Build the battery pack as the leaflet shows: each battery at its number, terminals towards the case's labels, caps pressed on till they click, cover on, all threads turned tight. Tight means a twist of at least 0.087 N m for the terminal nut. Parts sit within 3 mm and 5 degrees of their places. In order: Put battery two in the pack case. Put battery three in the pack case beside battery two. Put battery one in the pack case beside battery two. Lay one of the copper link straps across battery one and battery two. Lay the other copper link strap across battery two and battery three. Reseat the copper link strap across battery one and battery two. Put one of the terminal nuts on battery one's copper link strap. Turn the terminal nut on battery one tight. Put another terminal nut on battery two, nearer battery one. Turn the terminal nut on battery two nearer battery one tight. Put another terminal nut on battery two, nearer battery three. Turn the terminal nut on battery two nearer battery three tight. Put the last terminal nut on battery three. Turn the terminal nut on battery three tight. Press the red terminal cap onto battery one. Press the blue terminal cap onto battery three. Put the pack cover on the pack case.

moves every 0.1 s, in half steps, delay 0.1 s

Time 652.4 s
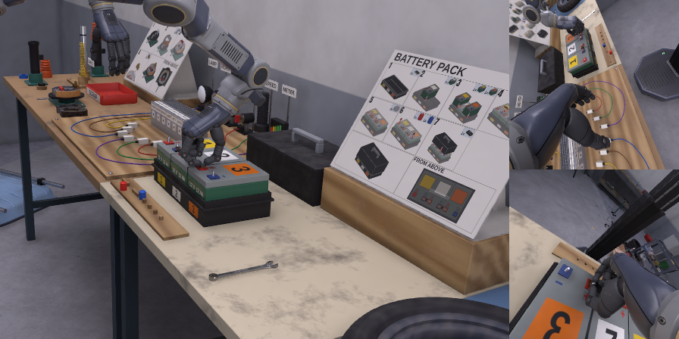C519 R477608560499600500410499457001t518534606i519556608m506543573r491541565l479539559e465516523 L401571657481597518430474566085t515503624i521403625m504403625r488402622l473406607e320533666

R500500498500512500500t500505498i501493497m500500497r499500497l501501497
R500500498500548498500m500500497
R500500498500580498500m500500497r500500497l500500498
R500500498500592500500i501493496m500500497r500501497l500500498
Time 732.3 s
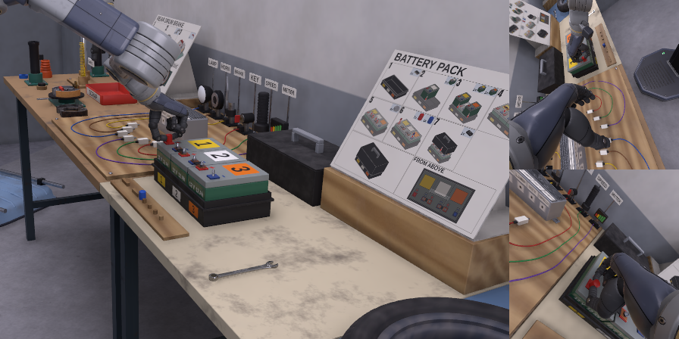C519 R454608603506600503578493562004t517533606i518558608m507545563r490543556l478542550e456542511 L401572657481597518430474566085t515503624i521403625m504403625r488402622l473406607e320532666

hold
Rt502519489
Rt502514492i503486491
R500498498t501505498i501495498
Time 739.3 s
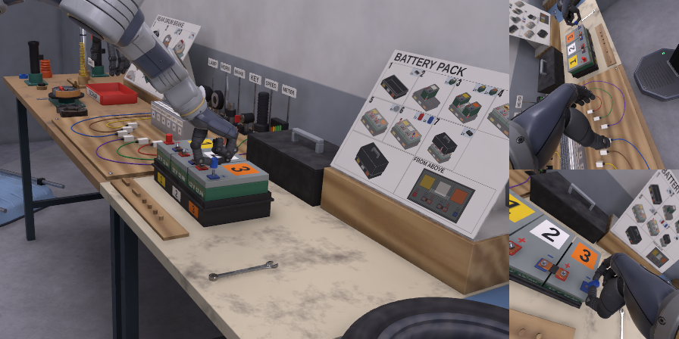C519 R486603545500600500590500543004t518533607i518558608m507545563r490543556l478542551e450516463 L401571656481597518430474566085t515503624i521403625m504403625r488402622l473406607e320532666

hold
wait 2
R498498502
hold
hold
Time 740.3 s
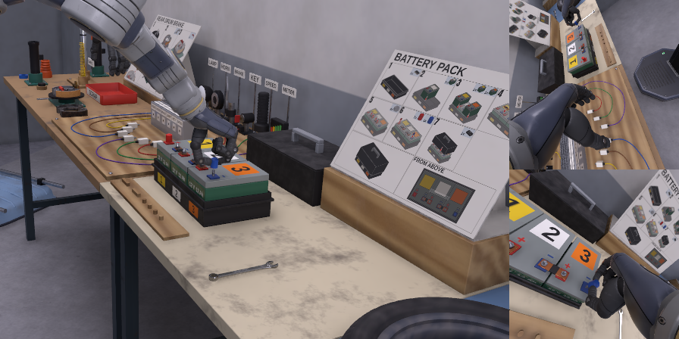C519 R486603546503600498590499543004t518533607i518558608m507545563r490543556l478542551e450517464 L401571656481597518430474566085t515503624i521403625m504403625r488402622l473406607e320532666

R498514500
R498516500
R498516498t500508496i502489493
Rt500507497i502490494
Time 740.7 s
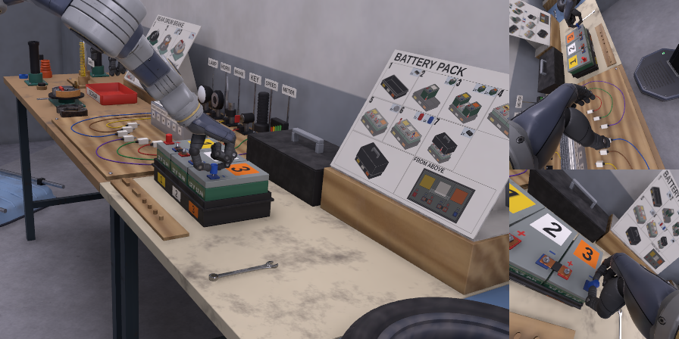C519 R486607546506600496590497543004t518533606i518558608m507545563r490543556l478542551e450521465 L401571656481597518430474566085t515503624i521403625m504403625r488402622l473406607e320532666

hold
hold
R498506500
R498512500
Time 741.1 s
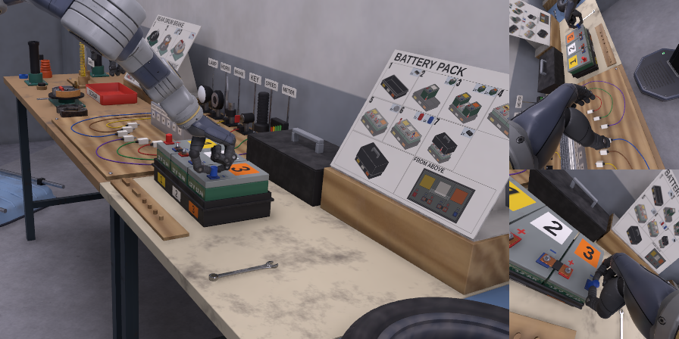C519 R486607545506600496590497543004t518533607i518558608m507545563r490543556l478542551e449522465 L401571656481597518430474566085t515503624i521403625m504403625r488402622l473406607e320532666

R498518500t500509496i502490494e503508507
R498522500t501510495i503488493
Rt501513493i503487493
Rt501515492i502485492
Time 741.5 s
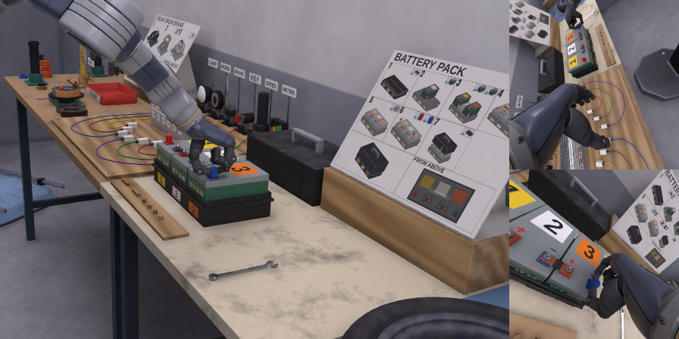C519 R486609545506600496590496543003t518533605i524558607m507545563r490543556l478542551e449523466 L401571656481597518430474566085t515503624i521403625m504403625r488402622l473406607e320532666

R500514500t501516493i498484491
Rt503517492i500482490
Rt504517491i503482489
R503508494
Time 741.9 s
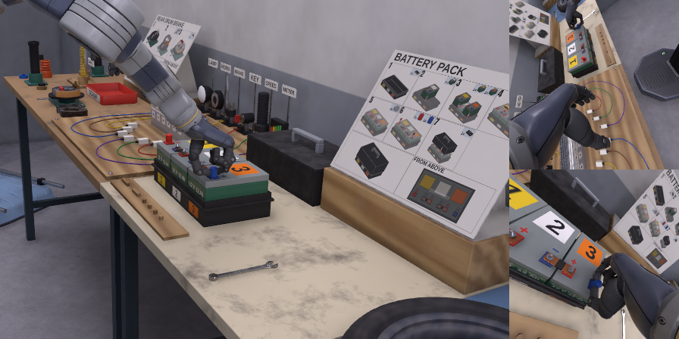C519 R485609546506600496590496543003t515534606i519559608m507545563r490543556l478542551e449524466 L401571657481597518430474566085t515503624i521403625m504403625r488402622l473406607e320532666

R503504494
R503500494
R503496494
hold
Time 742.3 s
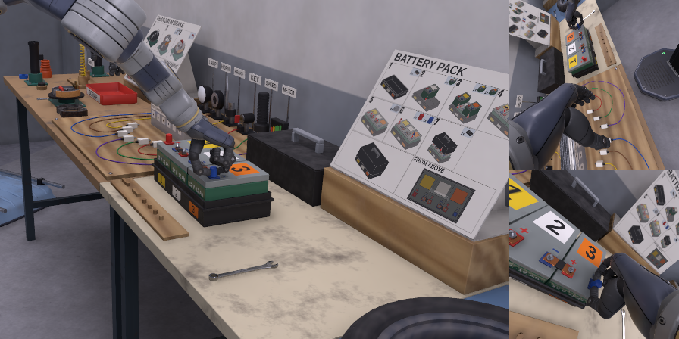C519 R486609546505600496590497543003t515533606i518559609m507545563r490543556l478542551e450523466 L401571657481597518430474566085t515503624i521403625m504403625r488402622l473406607e320532666

hold
R500498498
R498500500
R498500502
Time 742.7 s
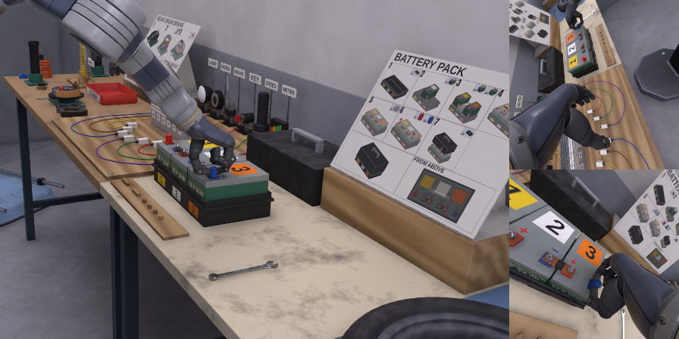C519 R486609546506600496590497543003t516533606i518559609m507545563r490543556l478542551e450523466 L401571657481597518430474566085t515503624i521403625m504403625r488402622l473406607e320532666

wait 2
R498500500
hold
R498496500
R498494500
hold
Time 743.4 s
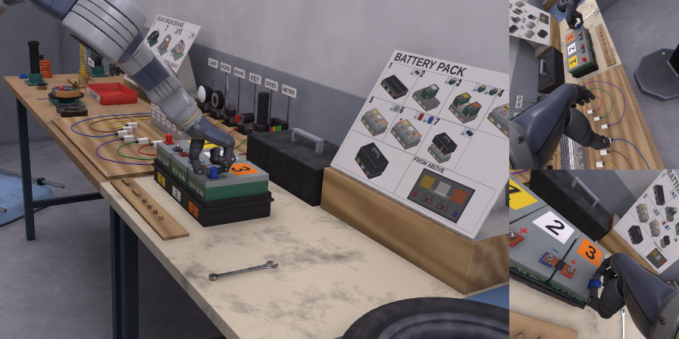C519 R486609546506600496590497543003t515533606i518559609m507545563r490543556l478542551e450523466 L401571656481597518430474566085t515503624i521403625m504403625r488402622l473406607e320532666

R498494500
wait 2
R498498500t502509495i502490494
R498500500t500500499i500499500
Rt500498500i500502500
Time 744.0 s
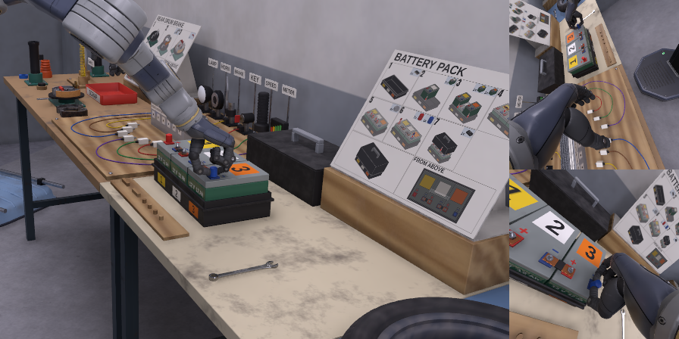C519 R486609546506600496590497543003t516533607i518559609m507545563r490543556l478542551e449523466 L401571656481597518430474566085t515503624i521403625m504403625r488402622l473406607e320532666

Rt500497500i500503500
Rt500496501i500504500
R498498498t500492501i499509499m500499503r500499502l500499501
R498484498t500491501i498510499m500499507r500496503l501498505
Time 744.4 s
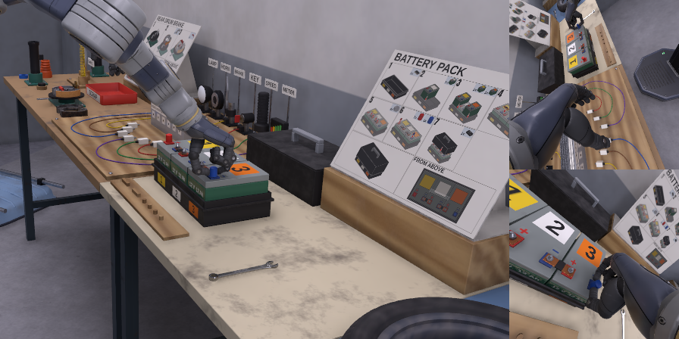C519 R486609546506600496590497543008t515530606i518561609m507545563r490543556l478542551e449524466 L401571657481597518430474566085t515503624i521403625m504403625r488402622l473406607e320532666

R498468498t501494501i499508499m500498507r500498506l500498503
R498456498504500503500t501498499m500499507r500499504l501498506e507458493
R500448498505500507500m500500505r500500503
R500454498505500509500r500501504l501499504
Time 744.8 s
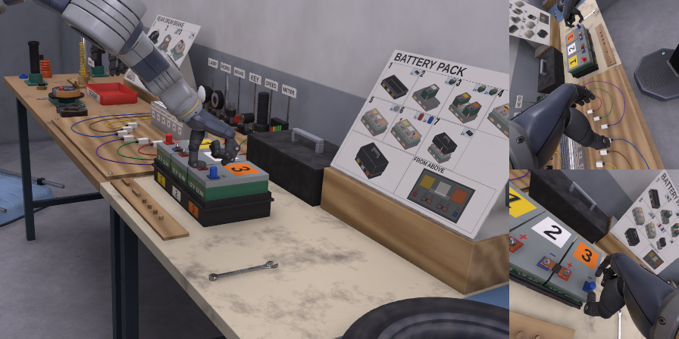C519 R486603546505600497590497543020t516522607i517571608m507543570r490540561l478540555e450519465 L401571656481597518430474566085t515503624i521403625m504403625r488402622l473406607e320532666

R498468500505500507500
R498484500503498505500m500500501r500500502l500500502
Rr500500502
R500498498500500500500
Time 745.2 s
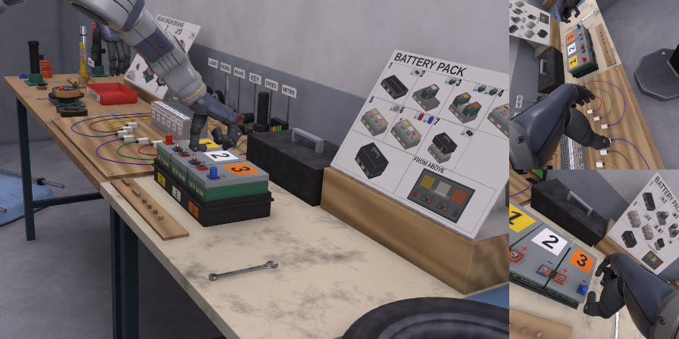C519 R485596546500600500590500543020t516523606i517572608m507543574r490541564l479539559e450511463 L401571656481597518430474566085t515503624i521403625m504403625r488402622l473406607e320532666

Rr500499501
hold
R498500500
R500492502
R505480507
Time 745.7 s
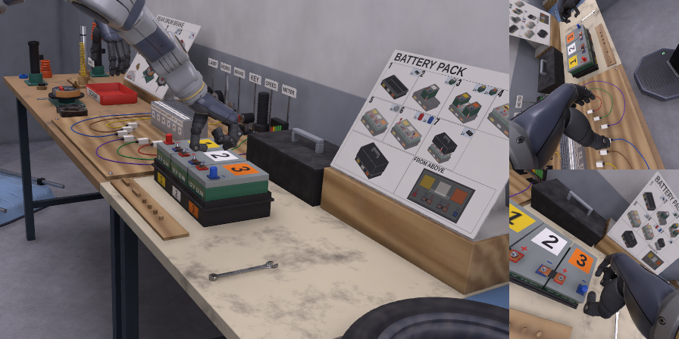C519 R486595546500600500590501543020t516523606i517572608m507543574r490540566l478539560e450511463 L401571656481597518430474566085t515503624i521403625m504403625r488402622l473406607e320532666

R521474518500502500500
R543478535500506500500e532486542
R559480550500506500500e540484555
R570478558500506500500e542486568
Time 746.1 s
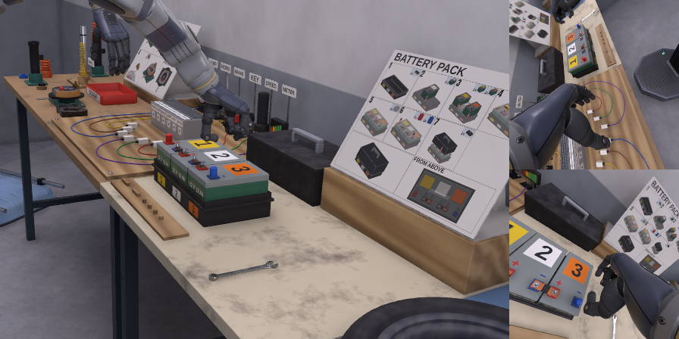C519 R493591552499600500591501541020t516523606i517572608m507543574r490540566l478539560e454508468 L401571656481597518430474566085t515503624i521403625m504403625r488402622l473406607e320532666

R573476561500508498500e537492571
R573476561500508498500e533496572
R571478560500506498500e528502574
R573476563500506498500e524502577
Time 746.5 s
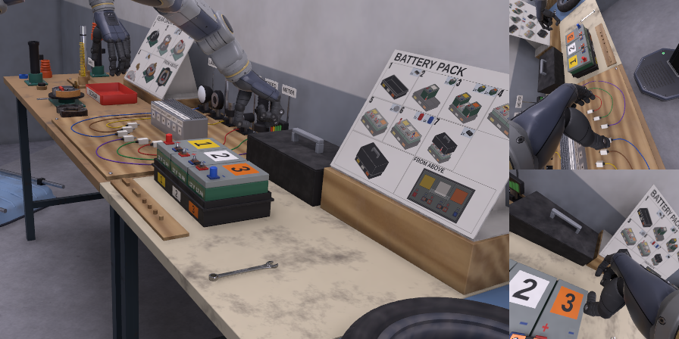C519 R509586566499600500593501536020t516523606i517572608m507543574r490540566l478539560e462505483 L401572657481597518430474566085t515503624i521403625m504403625r488402622l473406607e320532666

R573474561500508498500e521504582
R573476561502508498500e516506586
R568478556502506498500
R559482548500506498500
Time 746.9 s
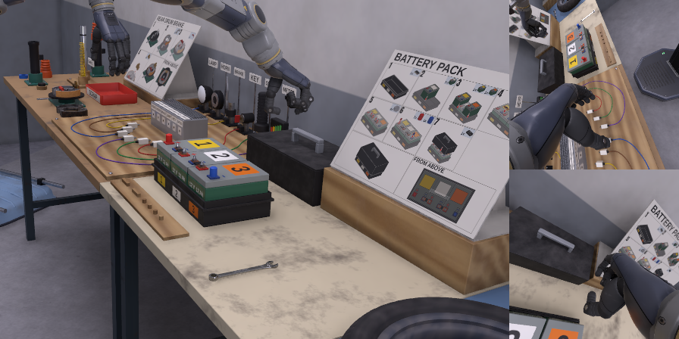C519 R526581580500600500595500531020t516523606i517572608m507543574r490540566l478539560e467506501 L401571657481597518430474566085t515503624i521403625m504403625r488402622l473406607e320532666

R545486536
R530488525500504498500
R518494513
hold
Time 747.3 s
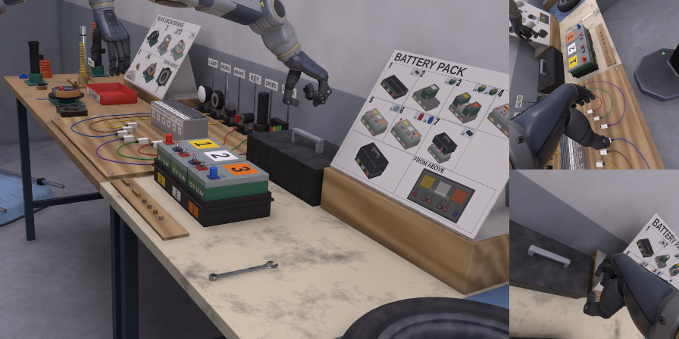C519 R535578588500600500596500528020t516523606i517572608m507543574r490540566l478539560e467508514 L401571657481597518430474566085t515503624i521403625m504403625r488402622l473406607e320532666

hold
hold
R498498498
hold
B501497505
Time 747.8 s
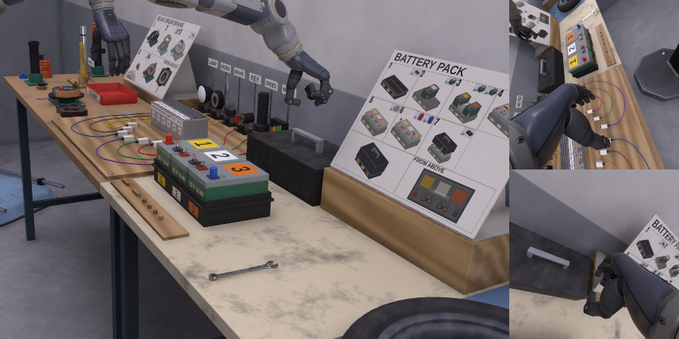C519 R535578588500600500596500528020t516523606i517572608m507543574r490540566l478539560e467509516 L401571657481597518430474566085t515503624i521403625m504403625r488402622l473406607e320532666

B504487518
B509475536
B513465551
B515460558
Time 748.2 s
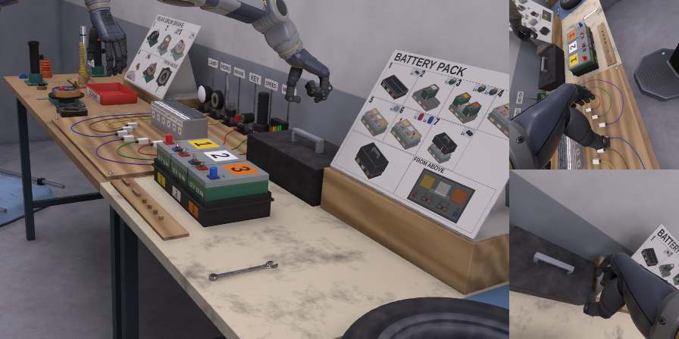C519 R536578596501600500594499534020t516523606i517572608m507543574r490540566l478539560e473509519 L398572657481597516426475562085t515503624i521403625m504403625r488402622l473406607e318532661

B514460557
B512466549
B509476536
B504489518
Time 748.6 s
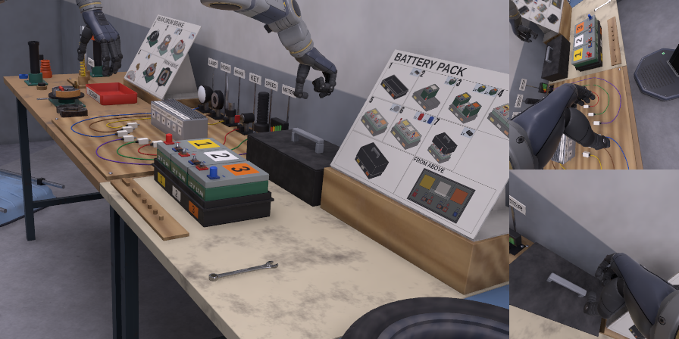C519 R541579615500600500587500549020t516523606i517572608m507543574r490540566l478539560e489509530 L395571652477596514417474549085t515503624i521403625m504403625r488402622l473406607e313532644

hold
hold
hold
hold
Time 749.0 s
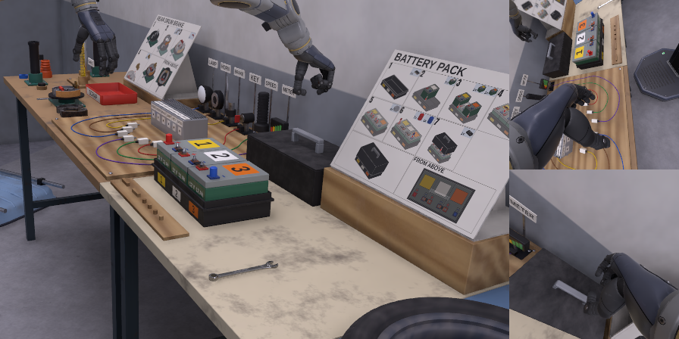C519 R540578620500600500586500551020t516523606i517572608m507543574r490540566l478539560e492509532 L392571652477597512415474546085t515503624i521403625m504403625r488402622l473406607e312532640

hold
hold
hold
hold
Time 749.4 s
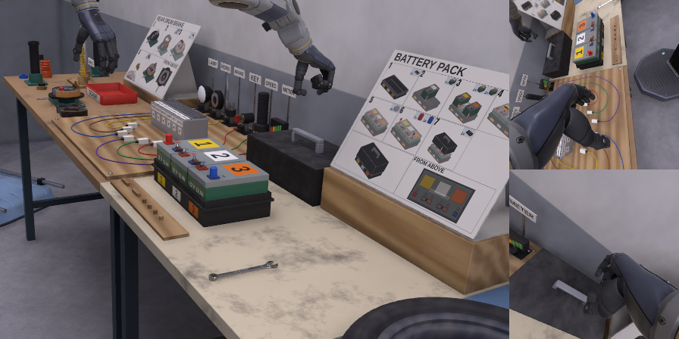C519 R540578620500600500586500551020t516523606i517572608m507543574r490540566l478539560e492509532 L393571652477597513415474546085t515503624i521403625m504403625r488402622l473406607e312532641

hold
hold
R498508498e497510506 L500506498e504508503
R498522498e497526506 L500522498e504522503
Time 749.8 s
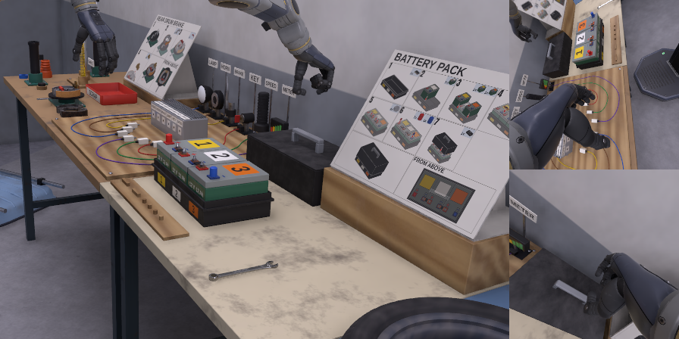C519 R540578620500600500586500551020t516523606i517572608m507543574r490540566l478539560e492509532 L393571652477597513415474546085t515503624i521403625m504403625r488402622l473406607e312532641

R498536498e497540504 L500538498e504536501
R498544498e497546506 L498544498e502542500
R498544498e497546506 L498542498e502544500
R498534498e499540504 L498534498e504538503
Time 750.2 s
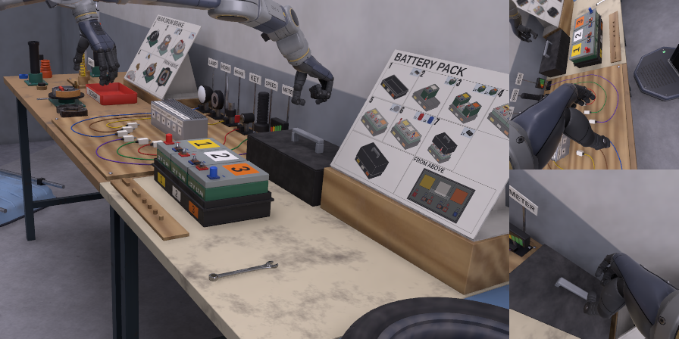C519 R540586620500600500586500551020t516523606i517572608m507543574r490540566l478539560e492516532 L393579652477597513415474546085t515503624i521403625m504403625r488402622l473406607e312539640

R500516498e500526502 L498518498e503524505
hold
hold
hold
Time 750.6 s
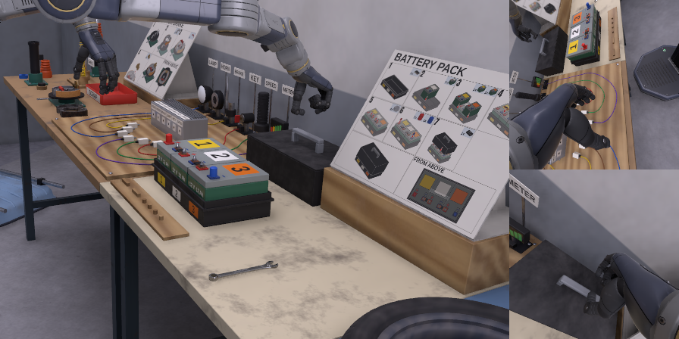C519 R540591620500600500586500551020t516523606i517572608m507543574r490540566l478539560e492522532 L393584652477597512415474546085t515503624i521403625m504403625r488402622l473406607e312545641

hold
L500500498
R498500498t501499501i500501502m500500501 L500500498
Rt501494510i500509511m499502514
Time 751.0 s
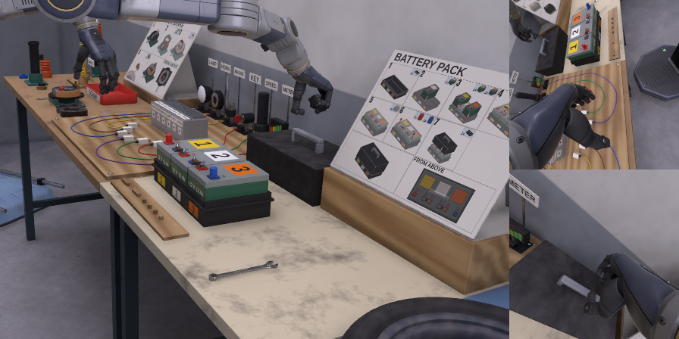C519 R540591620500600500586500551020t516523606i517572608m507543574r490540566l478539560e492521532 L393584652477597513415474546085t515503624i521403625m504403625r488402622l473406607e312545641

Rt501482517i501522517m498517537
Rt501472515i505529513m499541547
Rt499472507i506520505m501555535
Rt499483501i505509501m502544515
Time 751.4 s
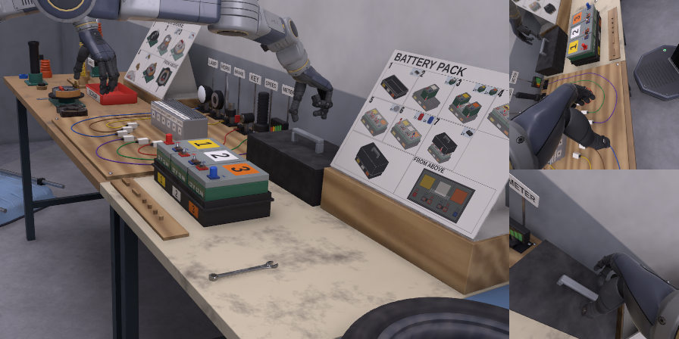C519 R540591620500600500586500551079t518496624i521601625m505579623r490540566l478539560e492522532 L393584652477597513415474546085t515503624i521403625m504403625r488402622l473406607e312545641

Rt498493499i503505499m501525502
Rt498497499m500512500
hold
hold
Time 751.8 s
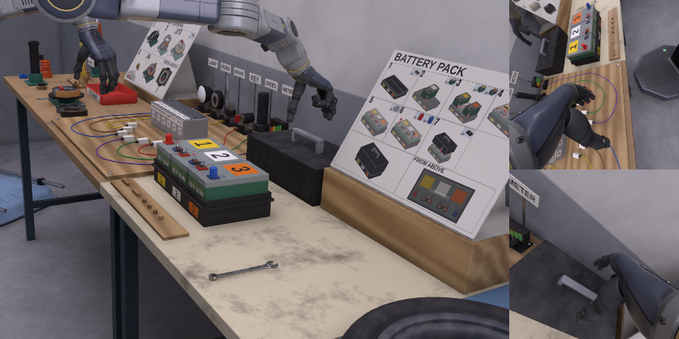C519 R540591620500600500586500551096t516489623i524605624m506604625r490540566l478539560e492522532 L393584652477597513415474546085t515503624i521403625m504403625r488402622l473406607e312545641

hold
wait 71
R499512496t500510502i500492501m500496500
R499526494t500518502i500484501m500488500
R499530494i500485501m500488500
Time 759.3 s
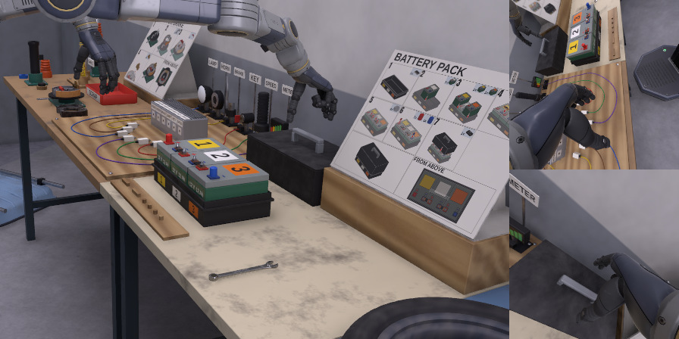C519 R540592620500600500586500551096t515489623i524604625m506606625r490540566l478539560e492522532 L393584652477597513415474546085t515503624i521403625m504403625r488402622l473406607e312545641

R501528496t500512500i500488500m500488500
R499528496t500511500i500488500m500488500
R499526496t500514500i500488500m500488500
R499524496t500514500i500488500m500488500
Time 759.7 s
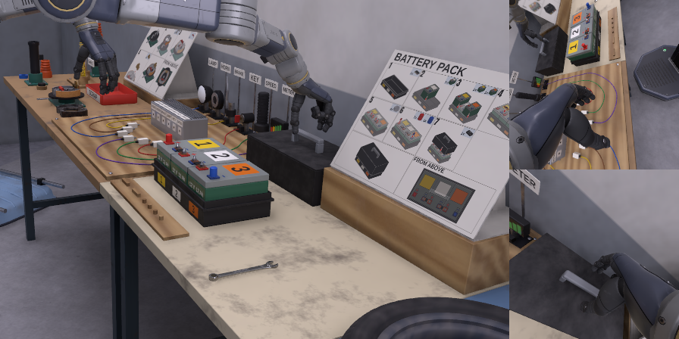C519 R540599619500600500586500551065t515508625i524586625m506590625r490540566l478539560e491526533 L393584652477597513415474546085t515503624i521403625m504403625r488402622l473406607e312545641

R498520498i500494500m500488500
R498510498t500502500i500495500m500489500
Rt500502500i500496500m500495500
R498498498i500498500
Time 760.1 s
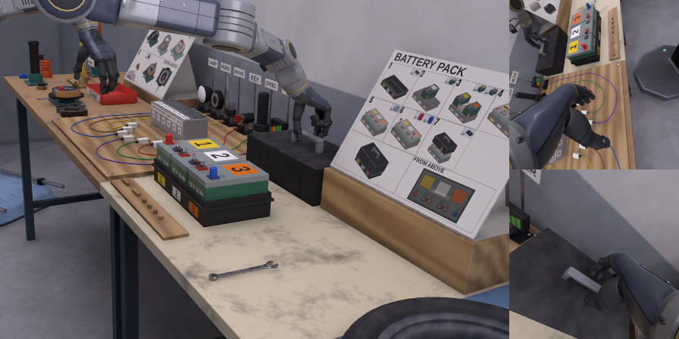C519 R540603619500600500586500551039t515521625i524575625m506575625r490540566l478539560e490529534 L393584652477597513415474546085t515503624i521403625m504403625r488402622l473406607e312545641

Rt501512498i500494499m500496499r500501498l500500498
Rt500503499i500498499m500497499r500501500l501500500
Rt500499500i501500500m500499500r500500501
Ri500502501l500500501
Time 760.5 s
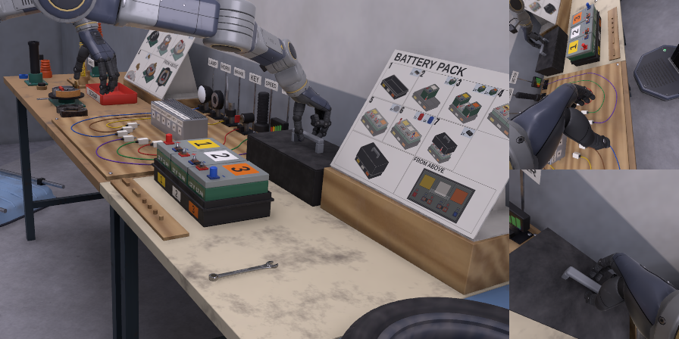C519 R540603619500600500586500551027t515528624i524569625m506570625r490540565l479539559e490529534 L393584652477597513415474546085t515503624i521403625m504403625r488402622l473406607e312545641

R499498496
hold
Rt500499500
hold
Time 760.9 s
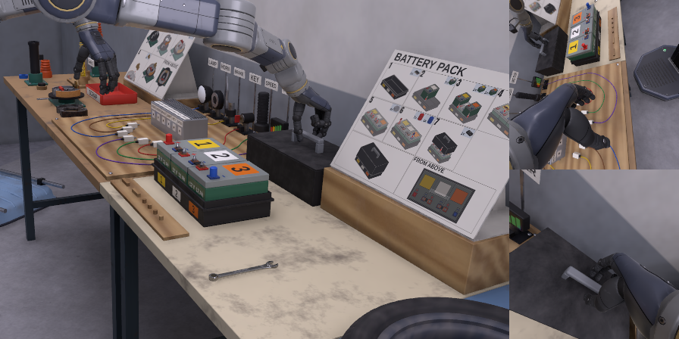C519 R540603619500600500586500551034t515522624i524571626m506571625r490540566l478539560e491529533 L393584652477597513415474546085t515503624i521403625m504403625r488402622l473406607e312545641

hold
R498498500t500505500i500494500m500495500
hold
R498500500500500502500i500494500m500495500
Rt500504500i500494500m500495500
Rt500504500i500494500m500495500
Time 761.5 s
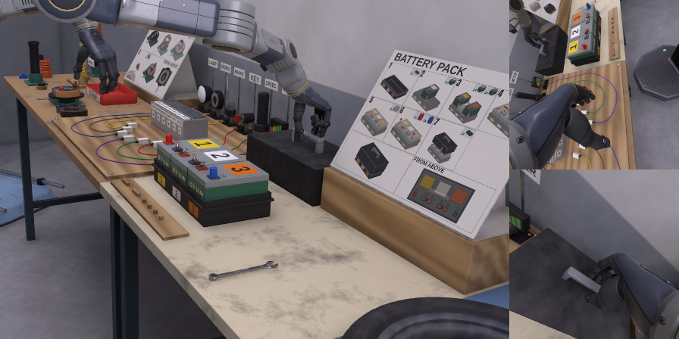C519 R540603619499600500586501551024t515527624i524565626m506566625r490540566l478539560e490529534 L393584652477597513415474546085t515503624i521403625m504403625r488402622l473406607e312545641

Rt500504500i500494500m500495500
Rt500504500i500498499m500495500
Rt500504500i500499499m500495500
R498498498t500505499i499494499m500498499
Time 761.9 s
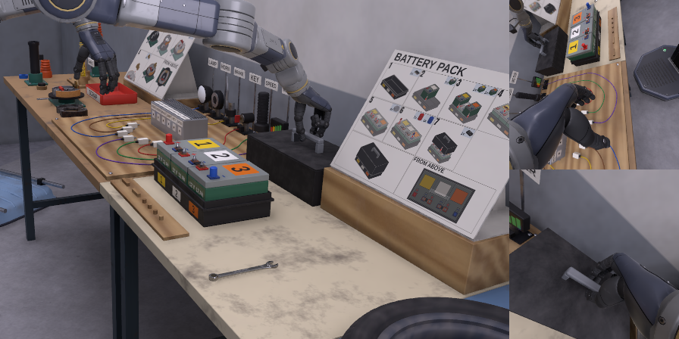C519 R540603619499600500586501551016t515531625i524561626m506561626r490540566l478539560e490529534 L393584652477597513415474546085t515503624i521403625m504403625r488402622l473406607e312545641

Rt501515495i498489497m500493496r500500498l501501498
Rt503525490i497484495m499489494r500500497
Rt503527489i497484494m499487494l501500497
Rt503528489i497483494r500500497l501500497
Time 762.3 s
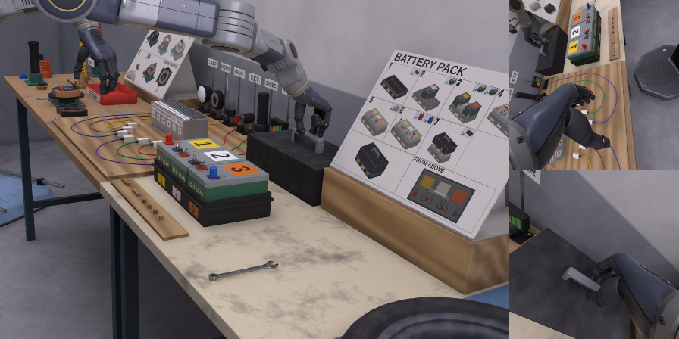C519 R540603619499600500586501551013t515532624i523560626m506560625r490540564l479540558e490529534 L393584652477597513415474546085t515503624i521403625m504403625r488402622l473406607e312545641

Rm500487494r500500497
Rr500500497l500500498
Rr500500497l500500498
hold
R499490496t503528488r500501497l500501498
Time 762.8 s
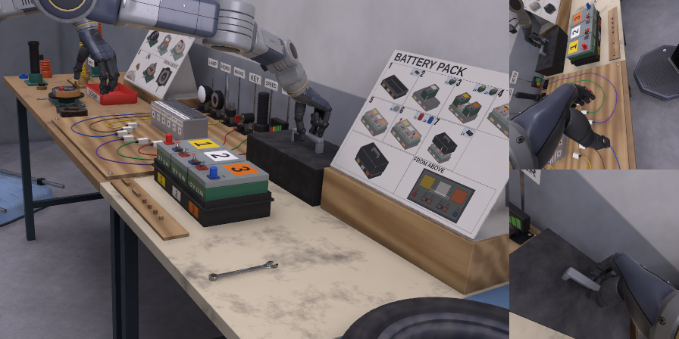C519 R540603619499600500586500551012t515532624i523559626m506560625r491540560l479540555e490529534 L393584652477597513415474546085t515503624i521403625m504403625r488402622l473406607e312545641

R498484498e500486502
R498476500
R496474501r499501498l500501498
R496474499
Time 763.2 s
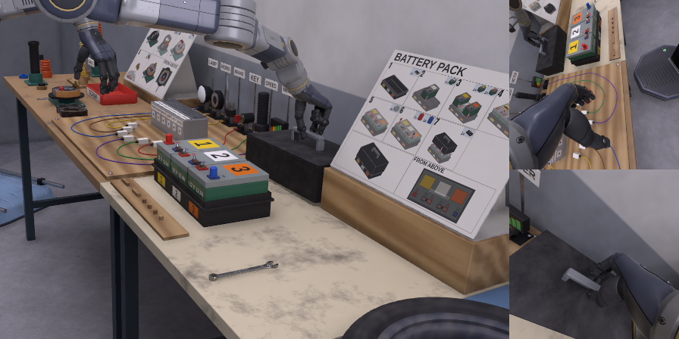C519 R540601619499600500586501551012t515532624i523559626m506560625r491541558l479541553e491527534 L393584652477597513415474546085t515503624i521403625m504403625r488402622l473406607e312545641

R496478501
R498486500r500502499
hold
hold
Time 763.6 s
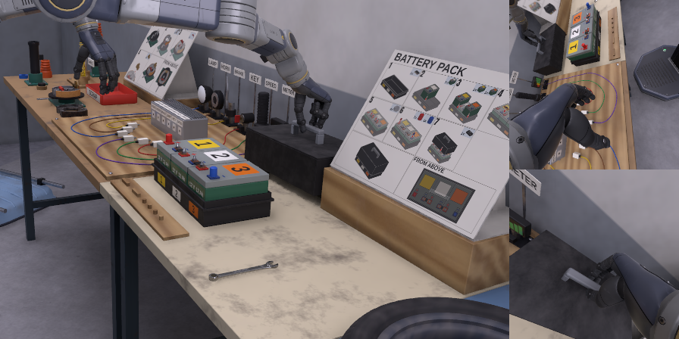C519 R540598620499600500586501551012t515532624i523559626m506560625r490542556l478541551e491525534 L393584652477597513415474546085t515503624i521403625m504403625r488402622l473406607e312545641

hold
R496484497
R496470497
R498458498
